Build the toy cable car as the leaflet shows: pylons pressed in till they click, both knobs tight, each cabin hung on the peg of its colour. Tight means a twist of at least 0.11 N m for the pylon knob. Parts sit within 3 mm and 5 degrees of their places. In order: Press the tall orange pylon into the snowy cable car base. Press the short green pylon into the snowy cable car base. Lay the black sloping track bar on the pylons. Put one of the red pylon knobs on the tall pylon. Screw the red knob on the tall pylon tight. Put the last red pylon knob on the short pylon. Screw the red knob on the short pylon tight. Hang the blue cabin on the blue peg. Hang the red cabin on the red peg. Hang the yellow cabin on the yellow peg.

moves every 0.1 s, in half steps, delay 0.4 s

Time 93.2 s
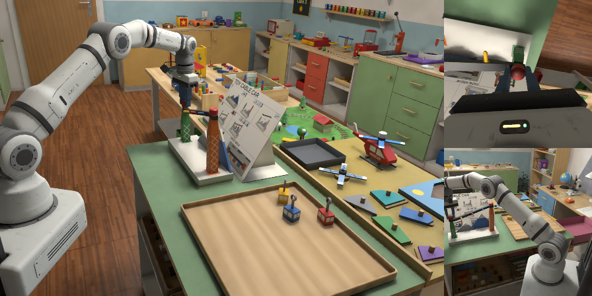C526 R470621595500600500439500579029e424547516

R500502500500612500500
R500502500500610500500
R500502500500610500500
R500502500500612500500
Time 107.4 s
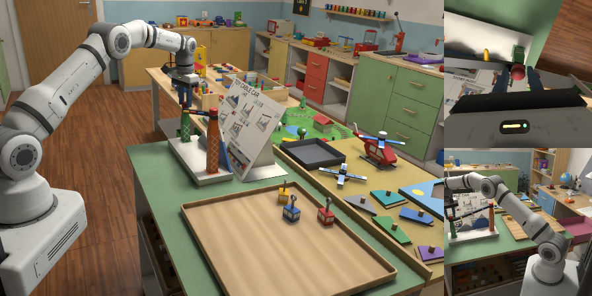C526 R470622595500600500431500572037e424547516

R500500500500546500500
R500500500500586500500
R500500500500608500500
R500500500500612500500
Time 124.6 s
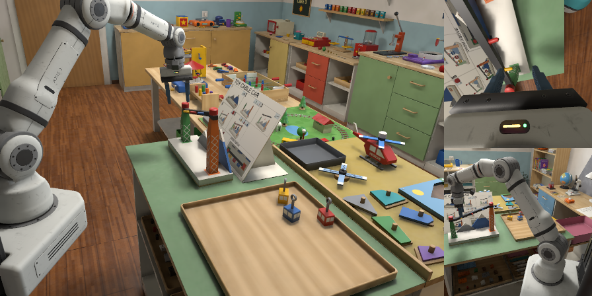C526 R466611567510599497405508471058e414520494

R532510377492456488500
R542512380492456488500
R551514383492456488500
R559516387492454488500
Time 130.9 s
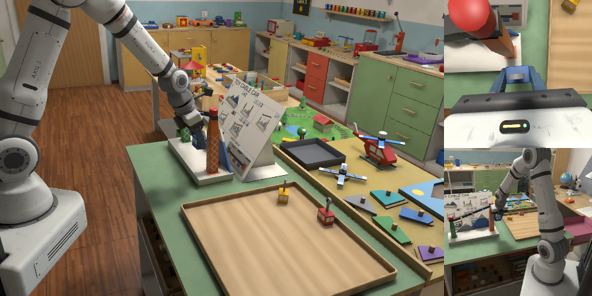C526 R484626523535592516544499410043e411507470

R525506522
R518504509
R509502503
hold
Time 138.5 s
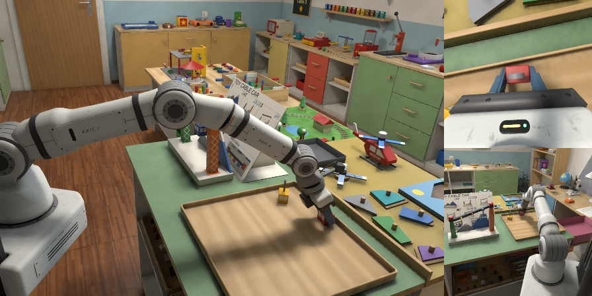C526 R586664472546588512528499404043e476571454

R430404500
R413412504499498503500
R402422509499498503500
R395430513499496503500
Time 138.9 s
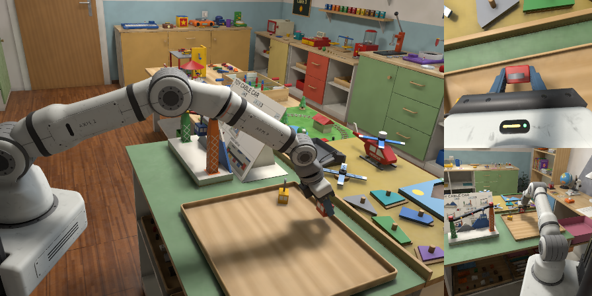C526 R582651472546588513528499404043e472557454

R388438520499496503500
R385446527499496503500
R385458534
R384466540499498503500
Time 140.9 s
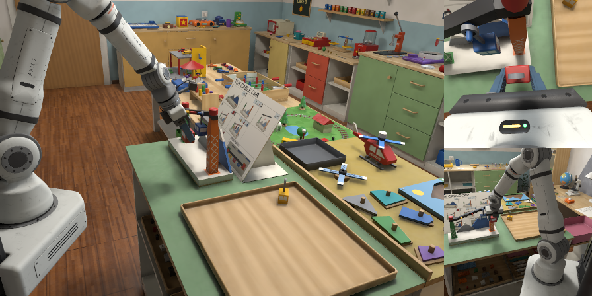C526 R477626531541590516538499408043e408507472

R514508563500498500500
R522508536500498500500
R518504516
R512502507
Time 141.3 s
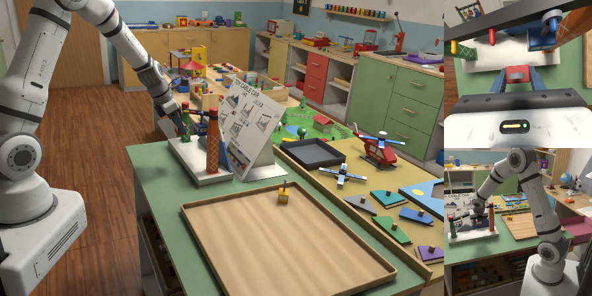C526 R471629553540590517540499408043e410513486

hold
R503500501
hold
hold
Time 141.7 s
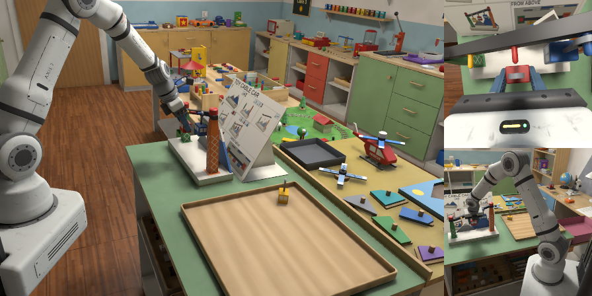C526 R475630558540590517541499409043e412517489

R508500502
R515500504502498499500
R516502506
R514502507
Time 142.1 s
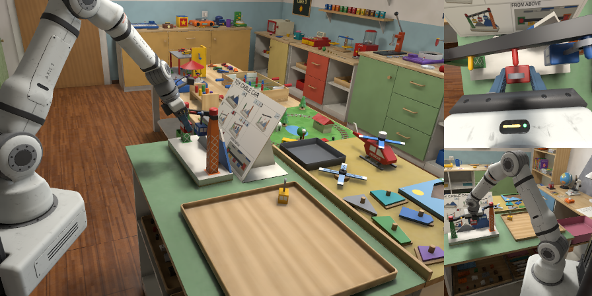C526 R475630559540590517541499409043e413517490

R514502507
R516504506
R516504506
R513502505
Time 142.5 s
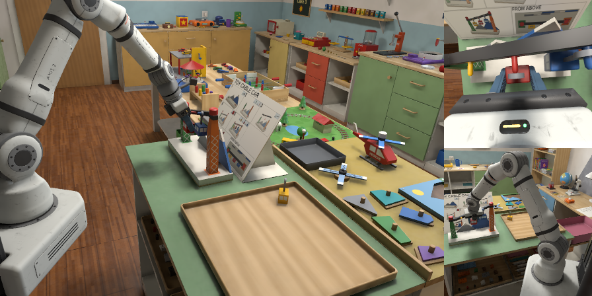C526 R478631560540590518542500409043e414518491

R508502504
R504504502
hold
hold
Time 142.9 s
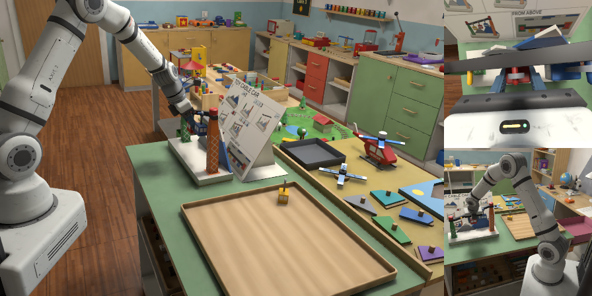C526 R482632561540590518542500409043e416520492

hold
R500500500500500500515
hold
hold
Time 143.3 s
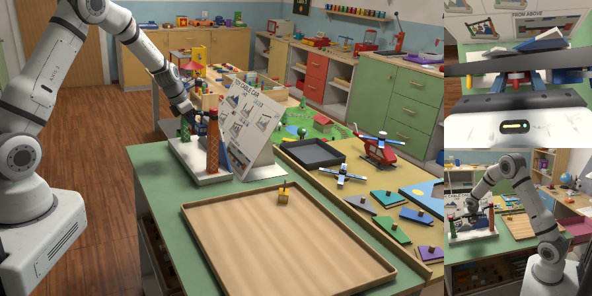C526 R482632561540590518542500409043e417520492

hold
R499498498
R482494491
R462490480
R436482466500502500500
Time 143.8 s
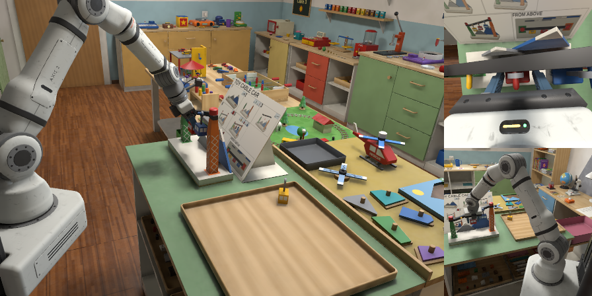C526 R482632561540590518542500409058e417520492

R419478449
R429484420500508500500
R452492394500512500500
R487502378500516500500
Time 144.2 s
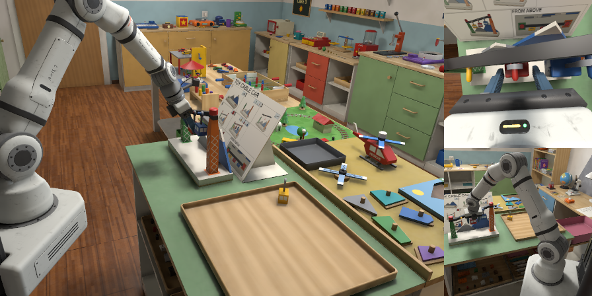C526 R477631559540590518542500409058e412516489

R514510375500518500500
R541516383499520498500
R564518391499520498500
R582520403499520498500
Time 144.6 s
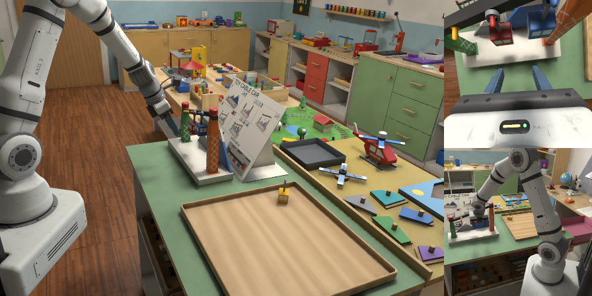C526 R464628541542590516536500407058e404507476

R594520414499520498500
R605522431499520498500
R613522442499518498500
R618522453499518498500
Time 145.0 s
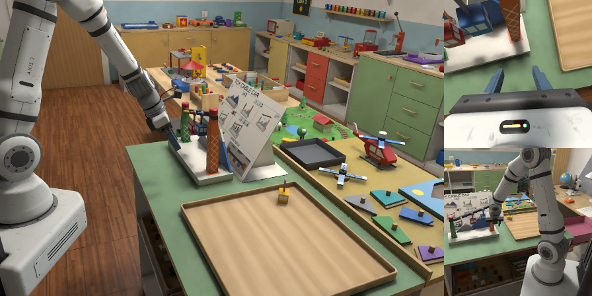C526 R473631516544589510523500403058e408506468

R621522464499518498500
R624524476501518497500
R627524484501516497500
R625526492501516497500
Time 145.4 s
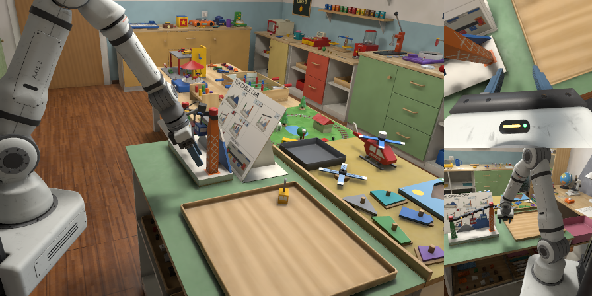C526 R495636502545589504509500400058e423511468

R626528501499516498500
R625532509499516498500
R618536514501514497500
R598538516501512497500
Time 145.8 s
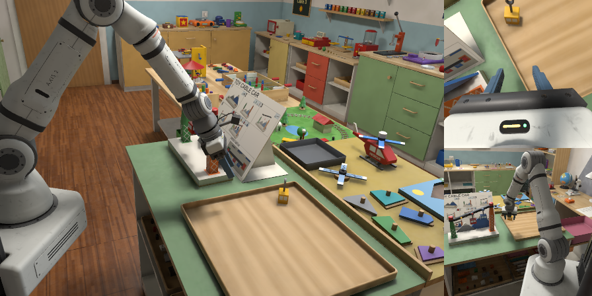C526 R521641497546589498497500400058e439522470

R574536513501508497500
R547532509501504497500
R527526504
R511514502
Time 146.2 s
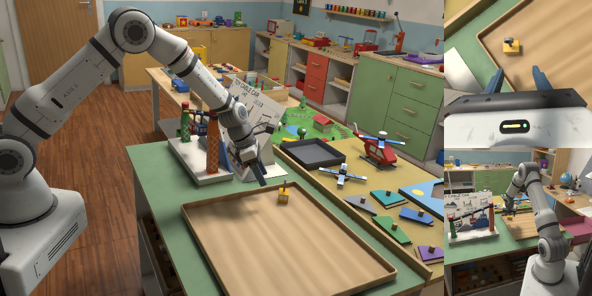C526 R546649498546588493486500401058e454539474

R503504501500500500500
hold
hold
R506514501
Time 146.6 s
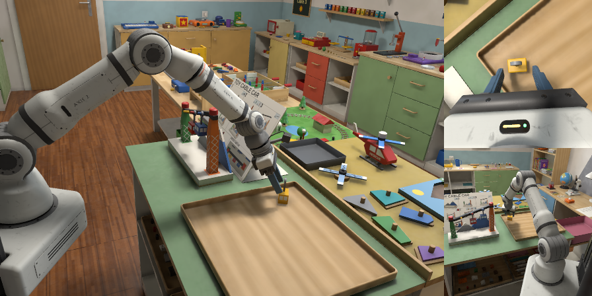C526 R555655499547588492482500402058e459546475

R510528500
R515536497499500503500
R515532497
R513524498500500500500
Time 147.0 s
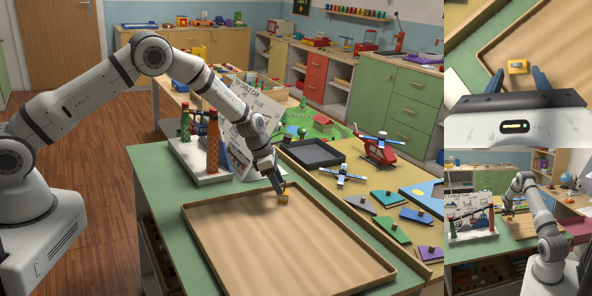C526 R555656499547588492482500402058e460547475

R509516499
R504506499
hold
hold
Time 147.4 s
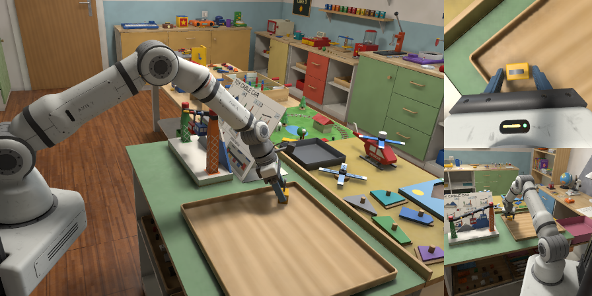C526 R558663498546588491482499402058e463553476

R500500500500500500460
R500500500500500500460
R500500500500500500460
R500500500500500500460
R500500500500500500490
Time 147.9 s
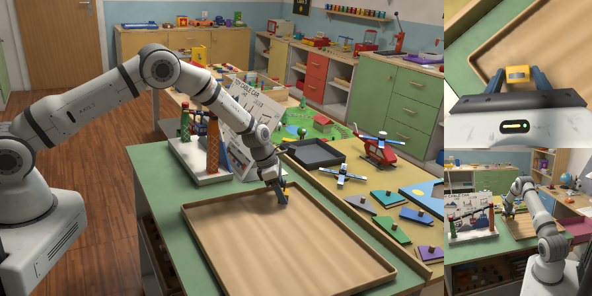C526 R559664498546588491482500402058e464554476

R499500498500500500490
R499496498500500500490
R500480500
R494460499
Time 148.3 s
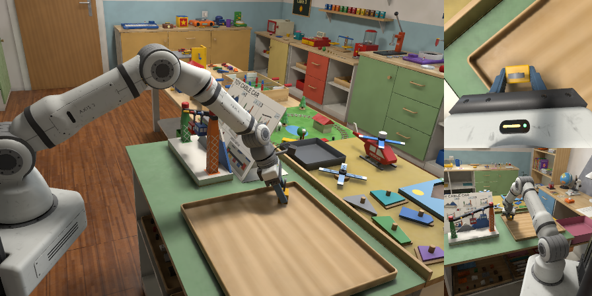C526 R559664498546588491482500402044e464554476

R463446489
R429442478
R402448473
R387462476500498500500
R378472484498494501500
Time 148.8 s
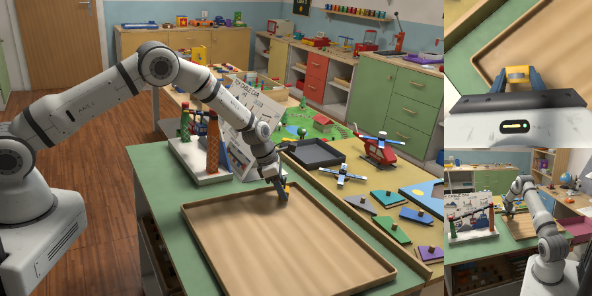C526 R557659498546588491482500402043e460548475

R375476491499492503500
R375478501499490503500
R374480511499488503500
R375482522499486503500
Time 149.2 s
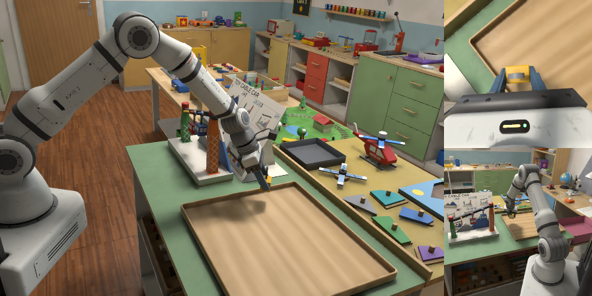C526 R536649493547588492484500401043e446529471

R376484531499484503500
R382484544501484502500
R386486556501482502500
R392488569499482503500
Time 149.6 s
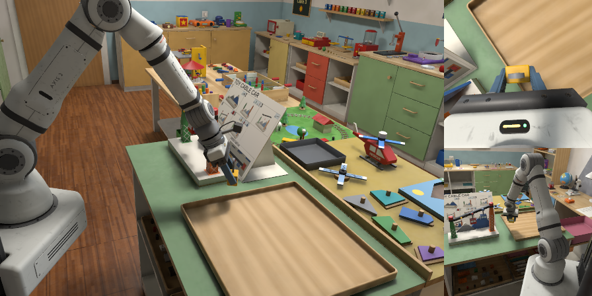C526 R510644495546588496492499400043e431517470

R399486579499482503500
R408486592499480503500
R418488599499480503500
R432488609499480503500
